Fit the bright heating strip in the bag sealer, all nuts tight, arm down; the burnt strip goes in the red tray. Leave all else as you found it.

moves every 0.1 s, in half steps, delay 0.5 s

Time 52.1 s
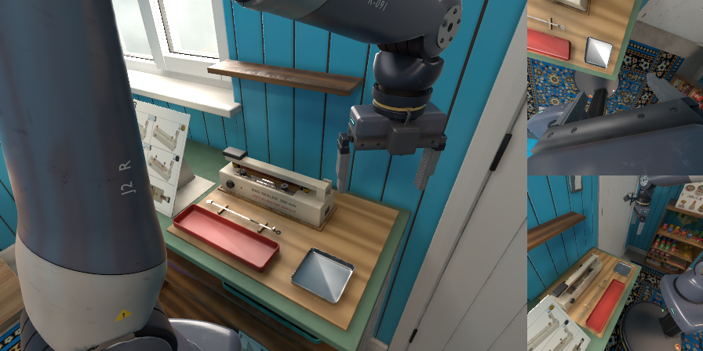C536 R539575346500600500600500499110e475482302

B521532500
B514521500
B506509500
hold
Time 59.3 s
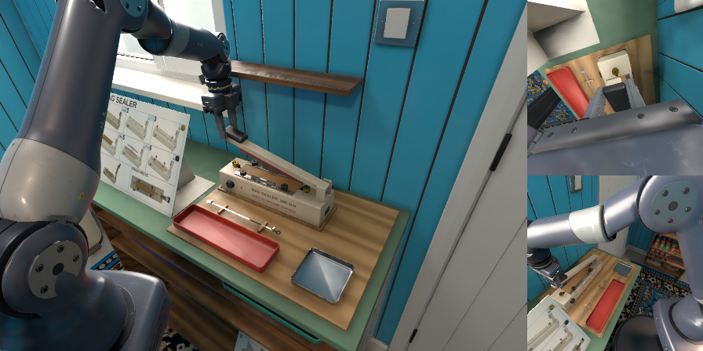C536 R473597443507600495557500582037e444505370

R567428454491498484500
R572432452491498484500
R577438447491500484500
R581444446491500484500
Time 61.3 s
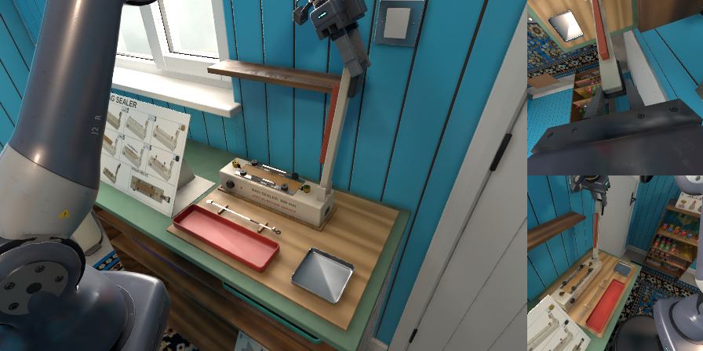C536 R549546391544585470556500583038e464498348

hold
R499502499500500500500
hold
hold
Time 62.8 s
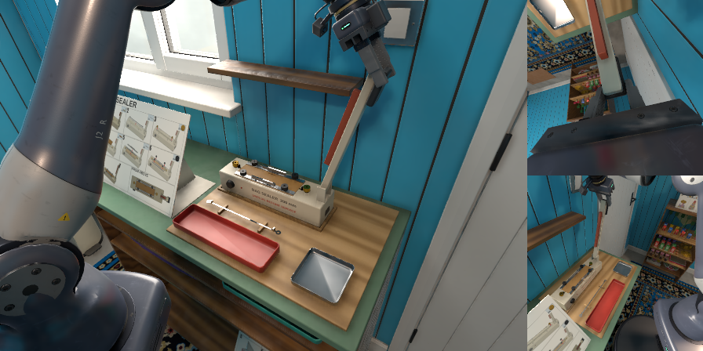C536 R556548387546583468556500583038e466498348

R480496513
R475494515500500497500
R473492517
R457488527
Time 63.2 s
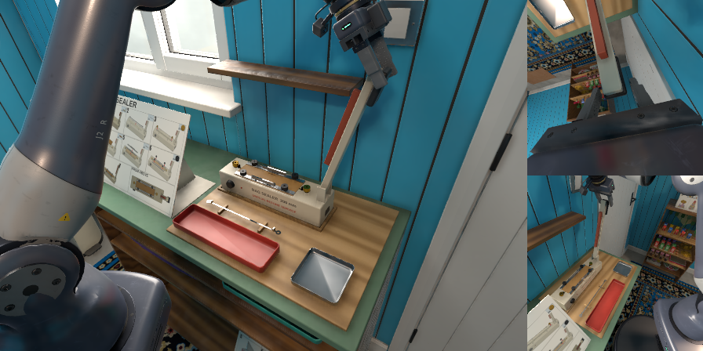C536 R556548387546583468556500583054e466498348

R441486536
R431490543
R429498541
R435514536
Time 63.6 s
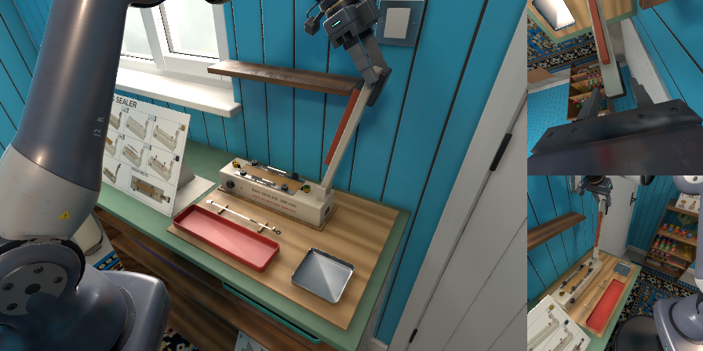C536 R551547390548582468556500583054e463497349

R444530531
R451546524
R458560517501502501500
R467568509507512499500
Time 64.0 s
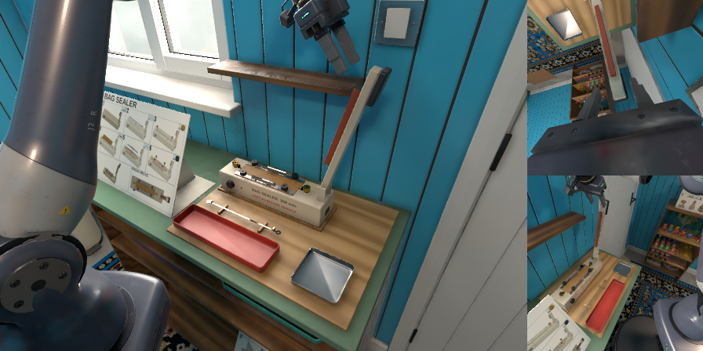C536 R537545400548582468556500583054e456495351

R474572505517526495500
R480566502533548488500
R483560502544570486500
R484554501549580485500
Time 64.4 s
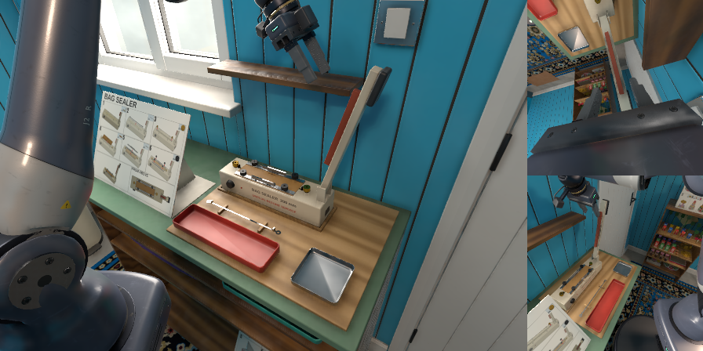C536 R526554405548582468556499583054e452495353

R487550501549584485500
R487546501547584486500
R487546501543586487500
R489544500541588489500
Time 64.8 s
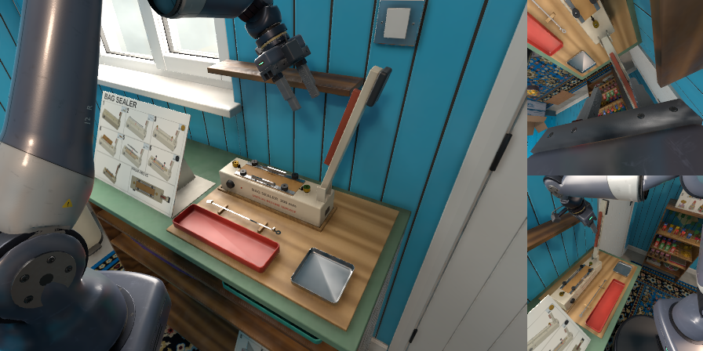C536 R521568407544585470580478555054e452496355

R489542500540588490500
R486542500540590490500
R487540501536588491500
R489540502534590493500
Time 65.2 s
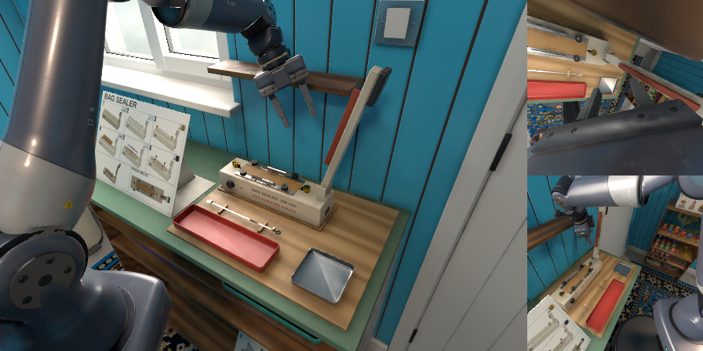C536 R518579407536590475590460486054e454497355

R487540501533590494500
R489540500531592495500
R490540501530594497500
R490542501527594500500
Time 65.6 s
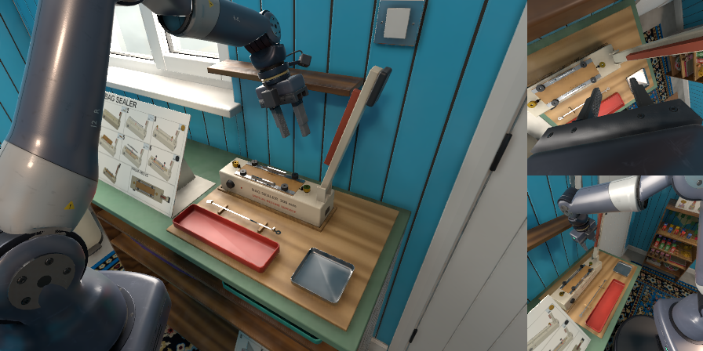C536 R516588408528594480555467423054e456498356

R489542500524594499500
R490542501523594501500
R489542502521594502500
R490544501518594502500
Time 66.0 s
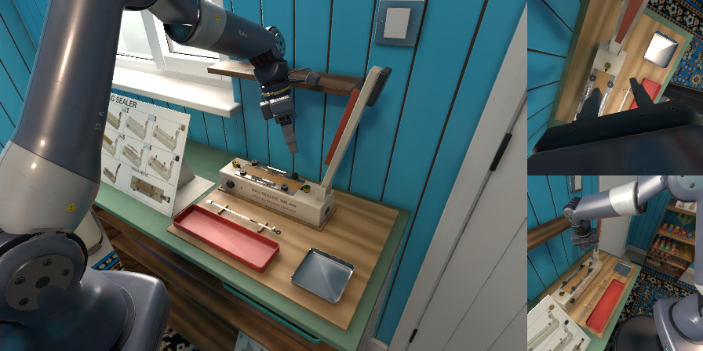C536 R514597408520597486489488401054e458500356

R490546501517596503500
R492550500514596506500
R492552500512592508500
R493550501510582507500
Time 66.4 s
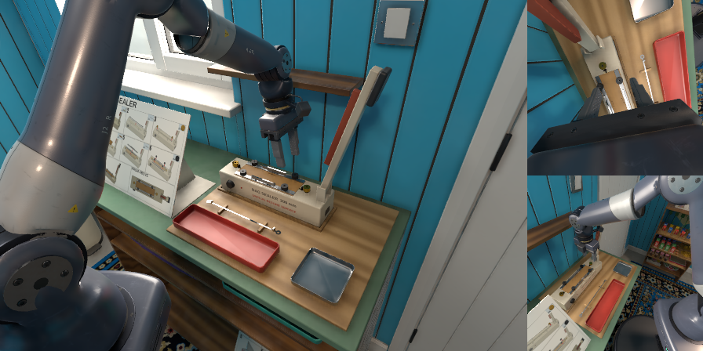C536 R511606409511599491426503432054e461502358

R496540501508566506500
R497524500506538503500
R499508499501512501500
hold
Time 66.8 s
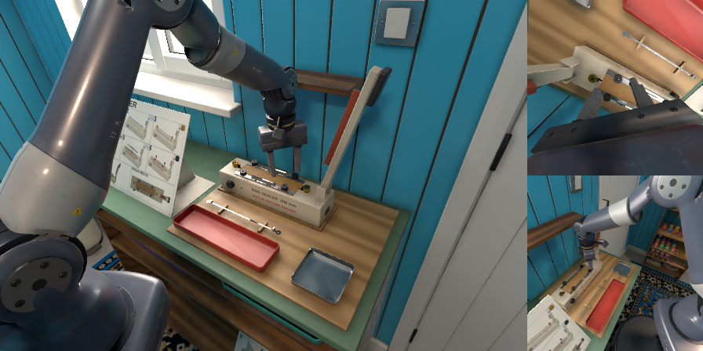C536 R510617409503600497400503499054e465506360

hold
hold
hold
hold
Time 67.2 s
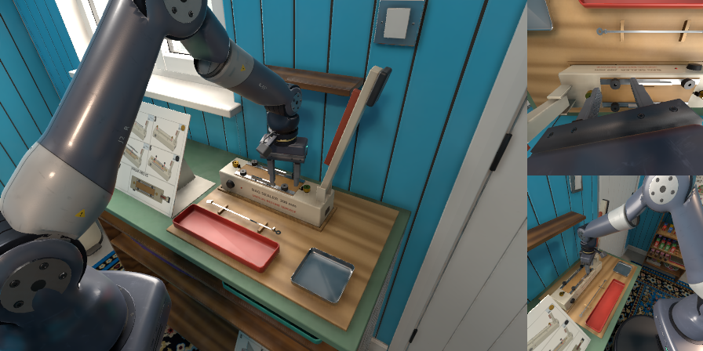C536 R509622410499600500405499530054e468509361

R497502500
hold
hold
R500500497500500500470
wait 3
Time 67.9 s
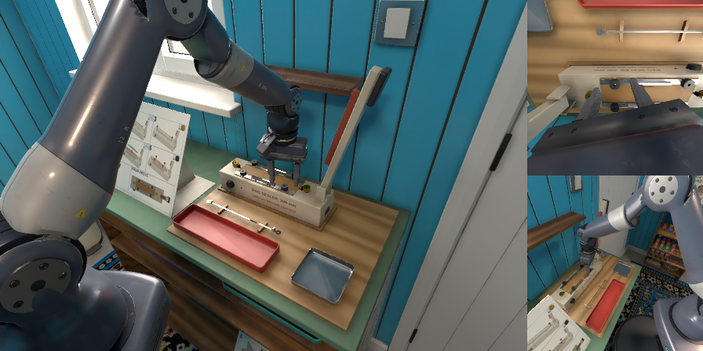C536 R509622410499600500405499530054e468509361

hold
hold
hold
R499508499
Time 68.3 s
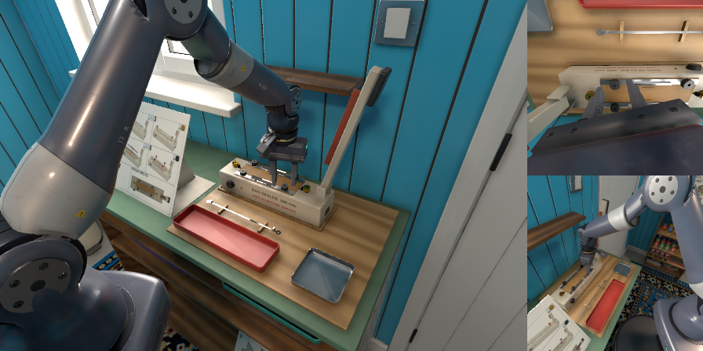C536 R509622410499600500405499530032e468509361

R499518499
R500522500
R501518499
R501512499
R499506499
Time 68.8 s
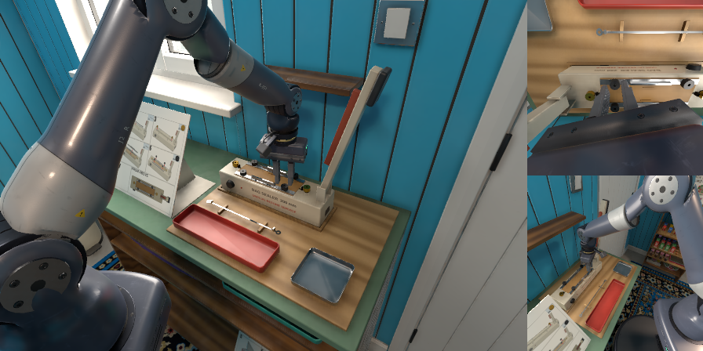C536 R509623410499600500405499530024e468509361

hold
hold
R499502499501498499488
R500502497501482499500
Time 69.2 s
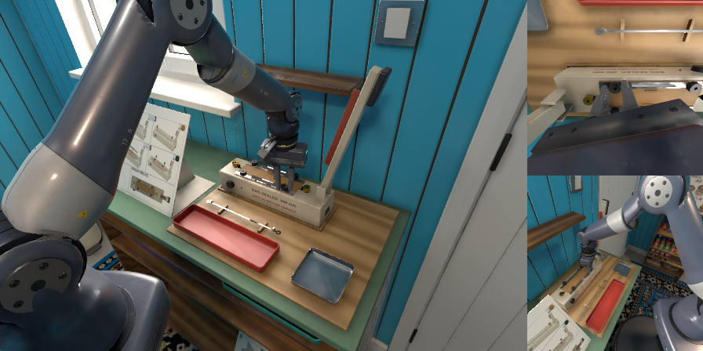C536 R509626410499600500405499530024e469511362

R500500497500460500500
R499500499499428499500
R499500499499400499500
R499500499500386500500
R499500499500384500500
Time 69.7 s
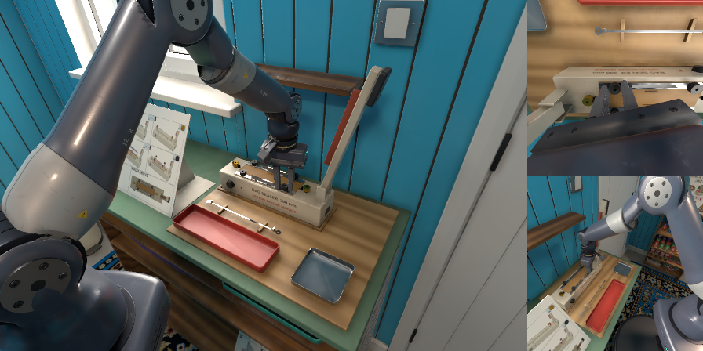C536 R509627410500600500404500528019e469511362

R499500499500384500500
R499500499500384500500
R499500499500382500500
R499500499500382500500
